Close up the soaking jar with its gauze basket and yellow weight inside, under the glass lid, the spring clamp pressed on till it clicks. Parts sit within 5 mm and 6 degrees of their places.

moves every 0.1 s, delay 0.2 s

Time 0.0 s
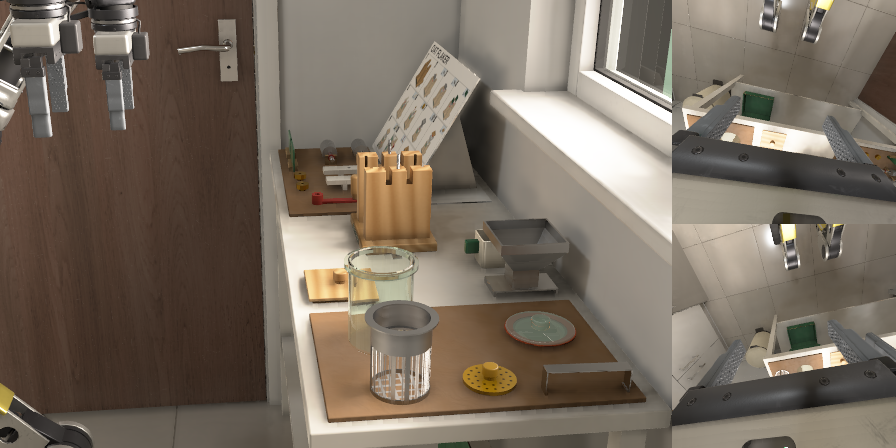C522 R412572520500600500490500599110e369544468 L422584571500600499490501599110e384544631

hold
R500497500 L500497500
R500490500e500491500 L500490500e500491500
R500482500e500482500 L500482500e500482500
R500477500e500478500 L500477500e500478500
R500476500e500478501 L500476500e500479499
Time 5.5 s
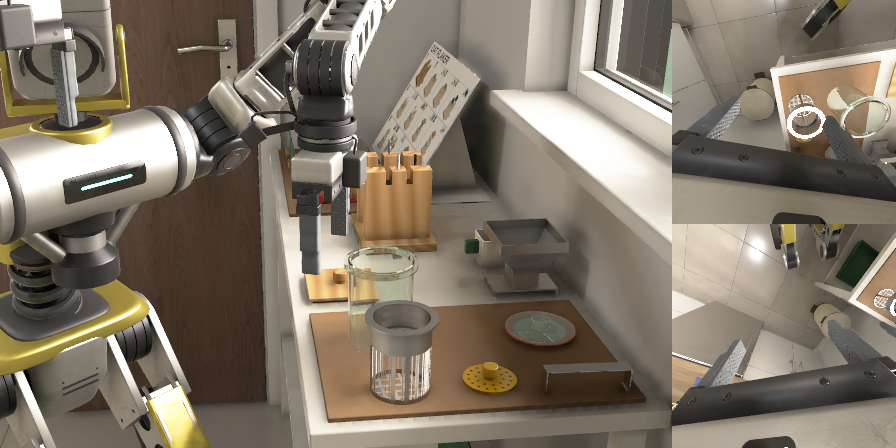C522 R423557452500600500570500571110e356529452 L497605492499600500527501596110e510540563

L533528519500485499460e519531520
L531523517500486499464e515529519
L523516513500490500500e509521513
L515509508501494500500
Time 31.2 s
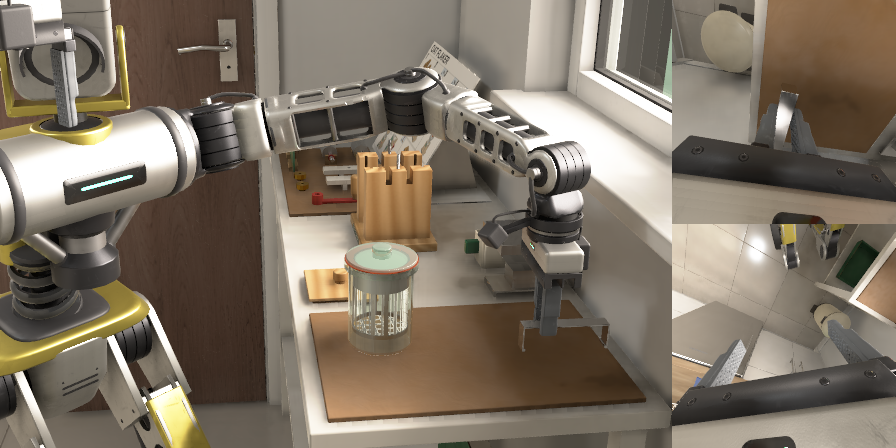C522 R423557452500600500570500571110e356529452 L567636507501600499494501600019e529577567

L470462515
L467465517
L463470519
L460475520e491494526
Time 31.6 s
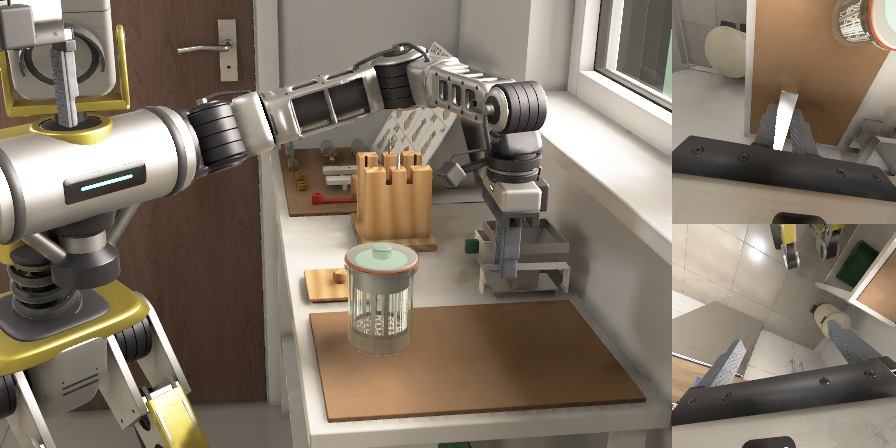C522 R423557452500600500570500571110e356529452 L555621513500600499495501600019e527571579

L457483521
L455490522
L455498523
L455504523
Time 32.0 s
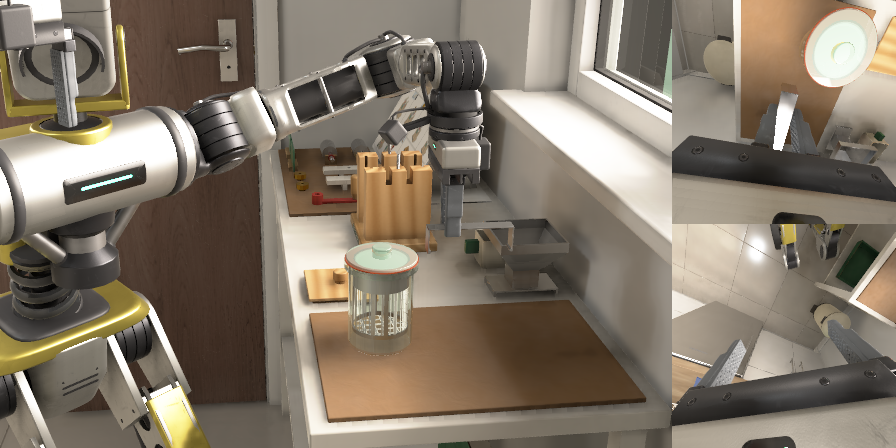C522 R423557452500600500570500571110e356529452 L538610521501600499495501600019e523570591

L457510521
L461512519
L471510514
L482507509
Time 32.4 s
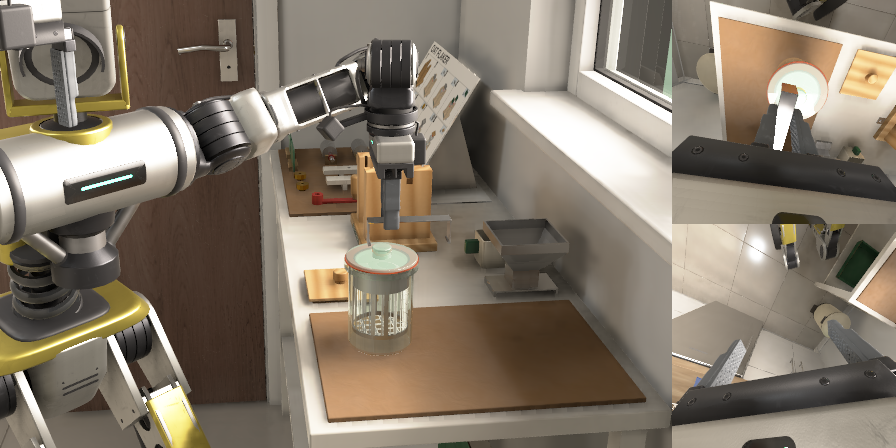C522 R423557452500600500570500571110e356529452 L517612532501600499495501600019e520575601

L492504504
L497501501
hold
L500500500
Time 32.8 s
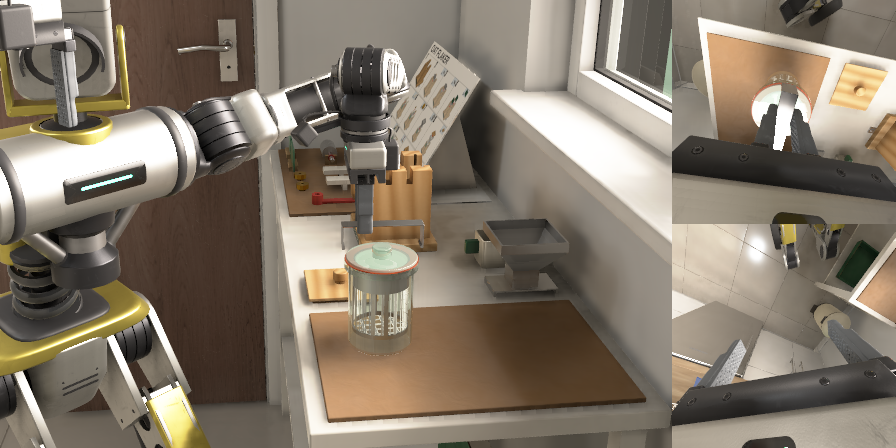C522 R423557452500600500570500571110e356529452 L510615536500600500495500600019e519578605

hold
L500505501
L500510501
L500514501
L500515500
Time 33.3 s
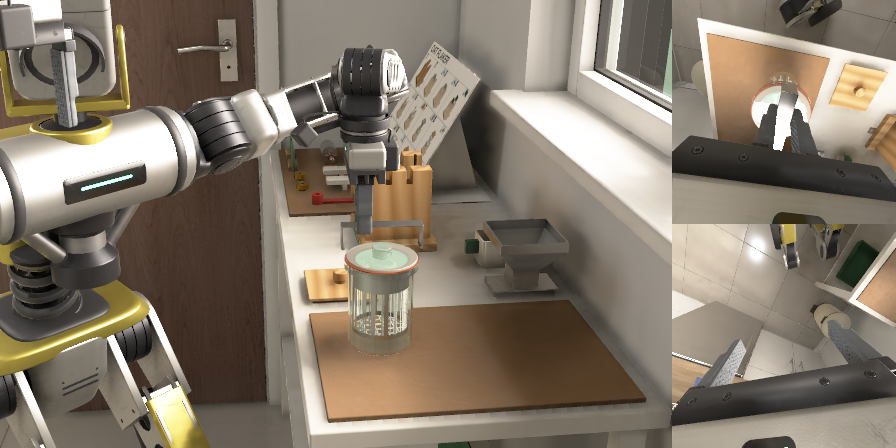C522 R423557452500600500570500571110e356529452 L510616536500600500494500600019e518578606

L500511500
L500507500
L500504500
L500503500500500500511
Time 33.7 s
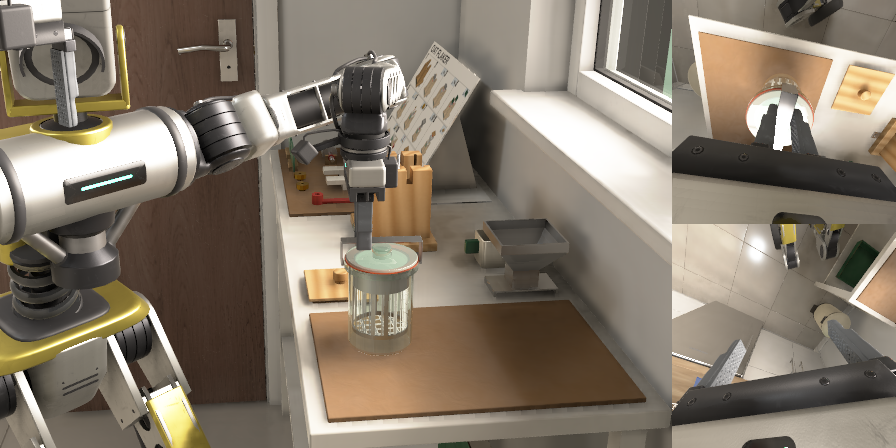C522 R423557452500600500570500571110e356529452 L510621536500600500494500600019e518580607

hold
L500501500
hold
hold
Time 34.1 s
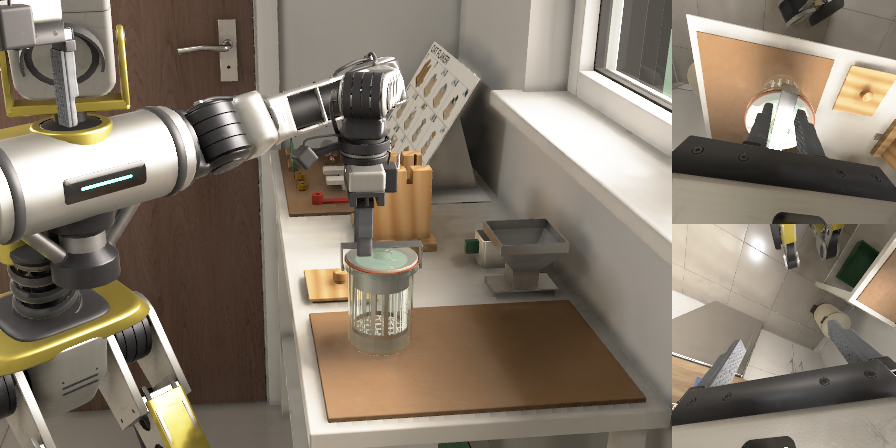C522 R423557452500600500570500571110e356529452 L510623536500600500494500600030e518581607

hold
L500495500
L501491500500500500470e499494500
L507491500
L514493501
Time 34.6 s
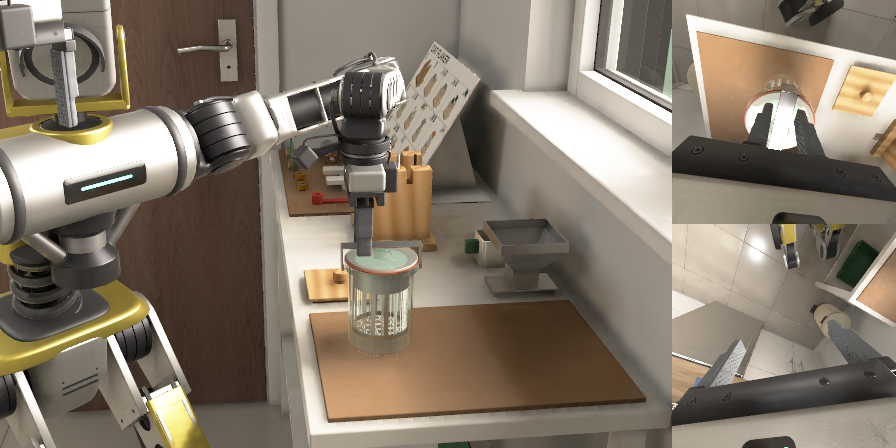C522 R423557452500600500570500571110e356529452 L510622536500600500494500600030e518580607

L516496501
L513499501
L507500500
L503502500
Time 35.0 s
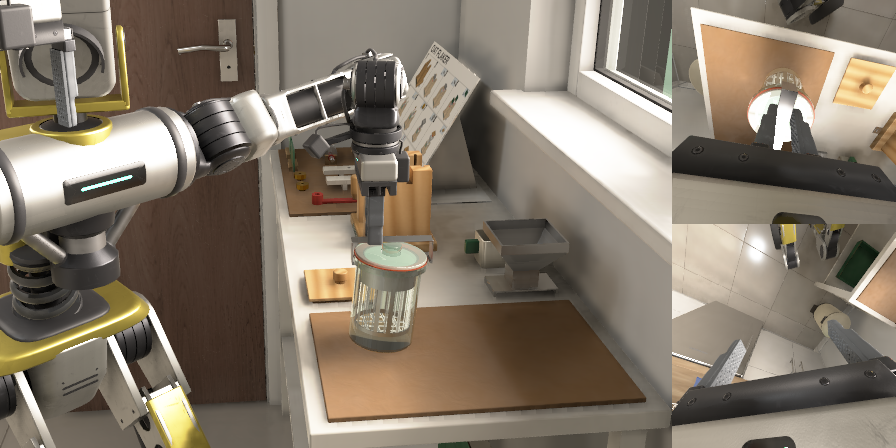C522 R423557452500600500570500571110e356529452 L514619536499600500494500600019e518579607

L501505500
L501509500
L501511500
L501512500
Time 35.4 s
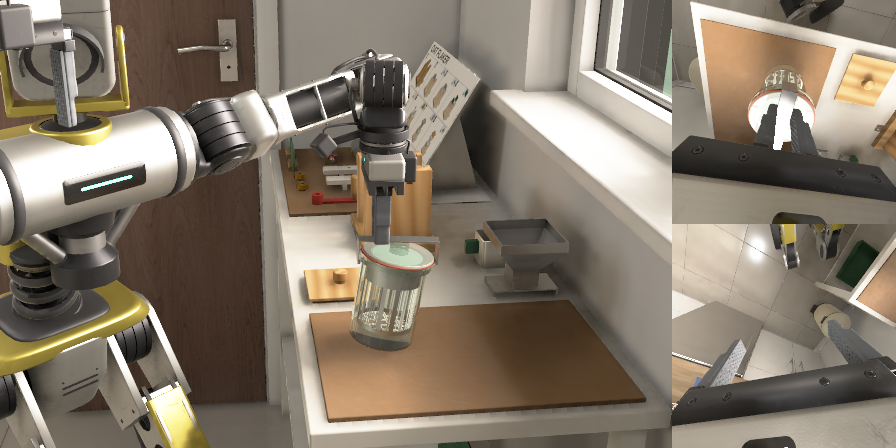C522 R423557452500600500570500571110e356529452 L516619536499600500494500600019e518580607

L502515501
L503516501
L503514501
hold
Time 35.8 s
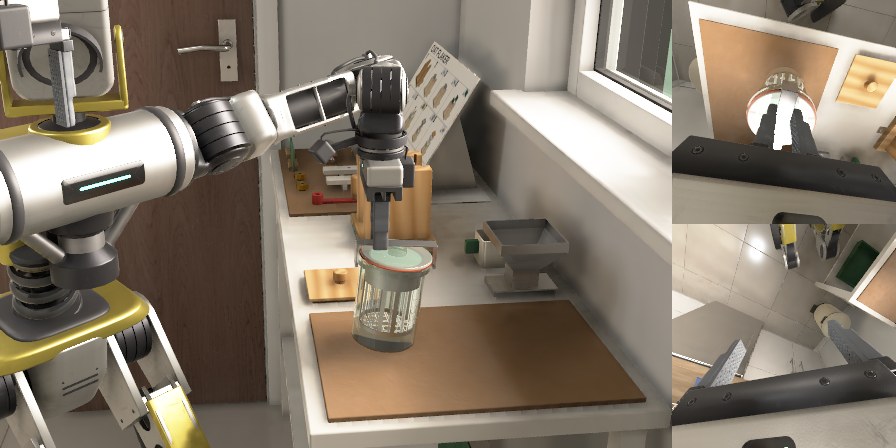C522 R423557452500600500570500571110e356529452 L515621536499600499495501600020e518581607

hold
hold
L503505501
L503497501501500500540
L502483501501500499540
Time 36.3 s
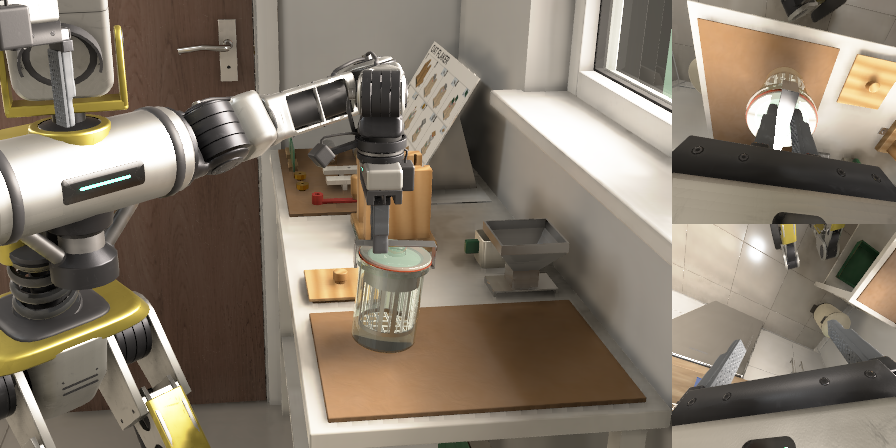C522 R423557452500600500570500571110e356529452 L515622536500600499495501600019e518581608

L499468500500500499540
L494460502500500499540
L489460506500500500539
L481468510e496487501
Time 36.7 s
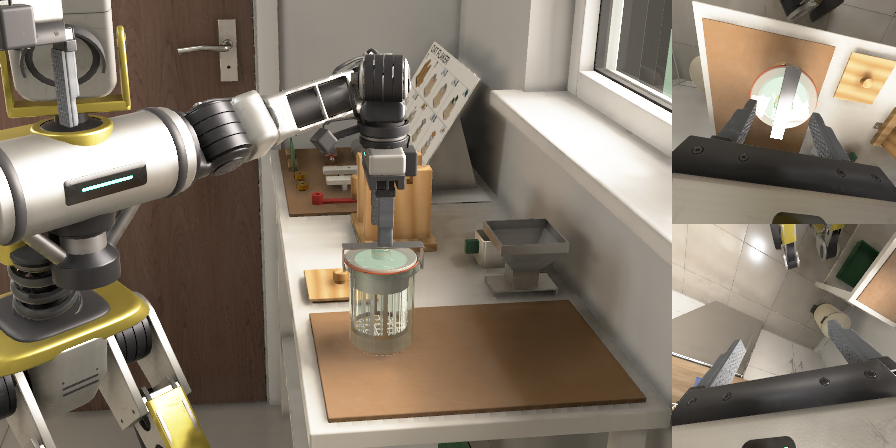C522 R423557452500600500570500571110e356529452 L516615536500600500495500600071e518579606

L476477512
L480486510
L487492506
L494497503
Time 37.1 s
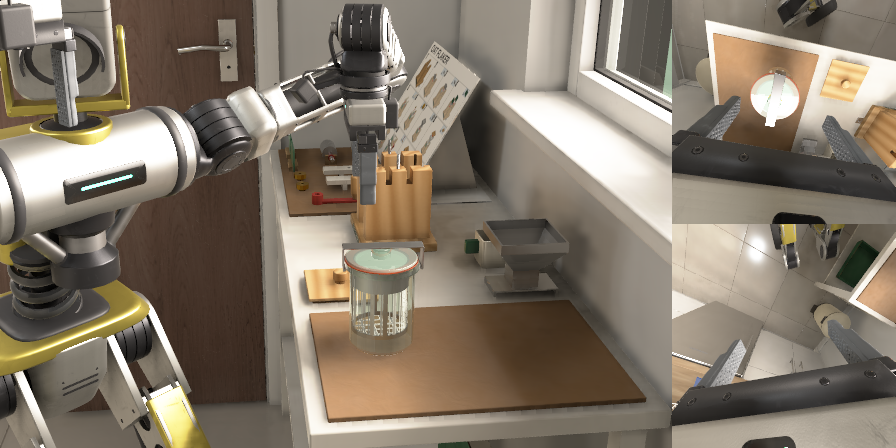C522 R423557452500600500570500571110e356529452 L508600540500600499495501600110e517574607

hold
hold
hold
hold
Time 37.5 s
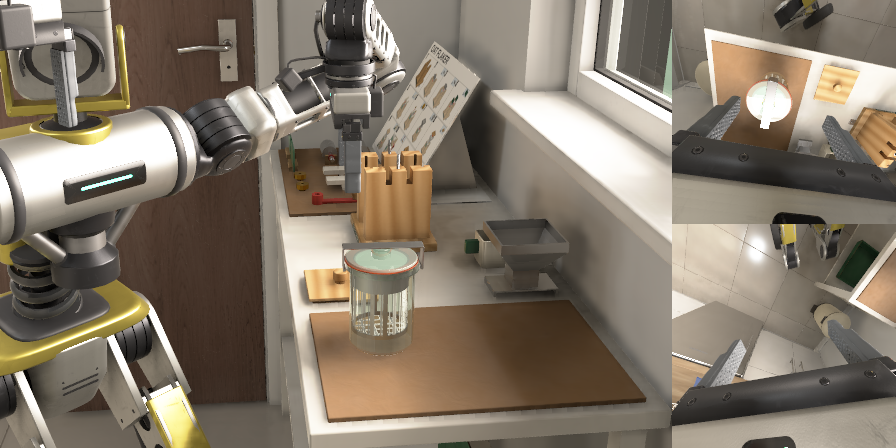C522 R423557452500600500570500571110e356529452 L505598542500600499495501600110e516573607

L500500500
hold
hold
hold
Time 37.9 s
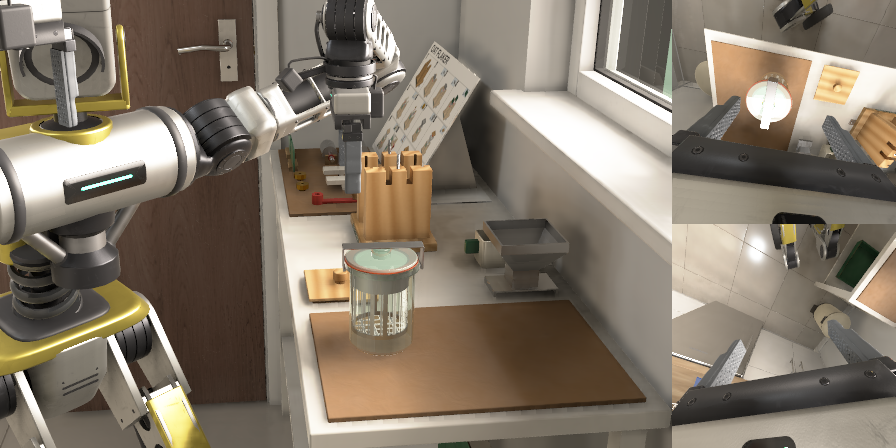C522 R423557452500600500570500571110e356529452 L505598542500600500495500600110e516573607

hold
hold
hold
hold
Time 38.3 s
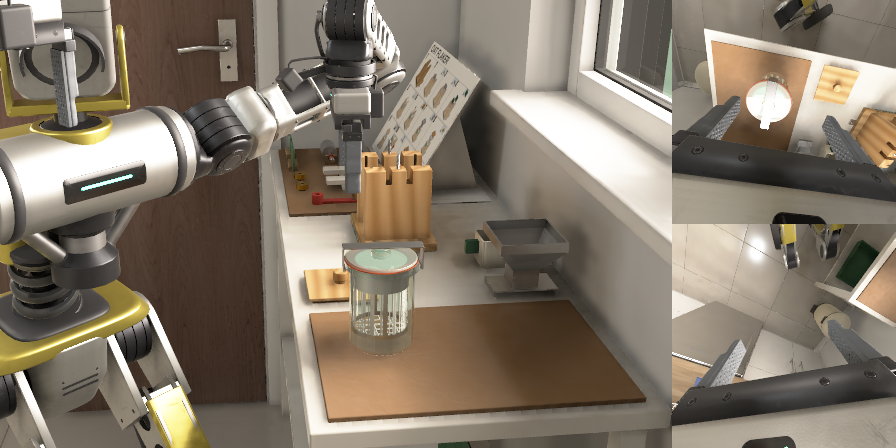C522 R423557452500600500570500571110e356529452 L505598542500600500495500600110e516573607

done
